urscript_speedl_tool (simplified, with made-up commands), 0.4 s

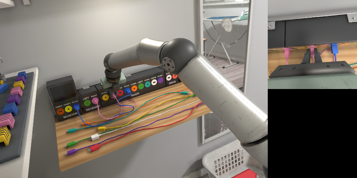R -166 416 917, -20 86 46, 92 0 39, 14. Base. Camera 482, -6 40 91, 99 15 0

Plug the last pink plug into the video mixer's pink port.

speedl(in_tool([-0.012, -0.003, -0.013, 0.00, 0.02, 0.00]), a=5)
rq_move(189)
set_base([0.000, 0.000, 0.000])
